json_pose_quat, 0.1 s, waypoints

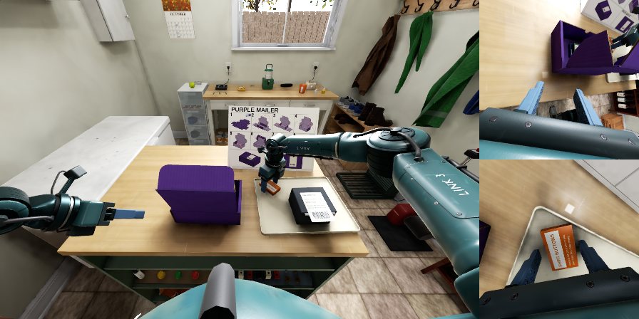R 568 -179 25, 1 0 -100, 59 -81 1, 68. L 382 258 158, 41 -48 -77, -35 -87 36, 55. Base. Camera 115 -8 539, 78 -7 -63, -9 -100 0
{"right": {"position": [0.568, -0.179, 0.025], "rotation": [0.003, 0.950, 0.312, 0.003], "gripper": 0.068}, "left": {"position": [0.382, 0.258, 0.158], "rotation": [0.225, 0.932, -0.126, 0.253], "gripper": 0.055}, "base": [0.000, 0.000, 0.000]}

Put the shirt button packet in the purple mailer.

{"right": {"position": [0.569, -0.179, 0.021], "rotation": [0.003, 0.950, 0.311, 0.005]}, "left": {"rotation": [0.226, 0.932, -0.129, 0.254]}}
